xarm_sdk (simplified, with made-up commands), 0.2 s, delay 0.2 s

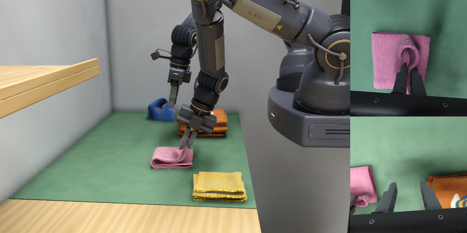R 491 -120 926, 20 0 -98, -1 -100 0, 41. L 434 52 823, 38 1 -93, -93 -1 -38, 6. Base. Camera 336 1107 1192, 11 -96 -25, -99 -11 -2
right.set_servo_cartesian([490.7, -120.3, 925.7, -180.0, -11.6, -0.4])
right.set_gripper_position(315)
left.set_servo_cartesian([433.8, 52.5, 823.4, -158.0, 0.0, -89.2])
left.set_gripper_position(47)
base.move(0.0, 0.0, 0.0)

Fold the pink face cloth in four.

right.set_servo_cartesian([490.7, -120.2, 925.7, -180.0, -11.6, -0.4])
left.set_servo_cartesian([431.3, 52.5, 824.3, -158.9, -0.1, -89.2])
left.set_gripper_position(356)
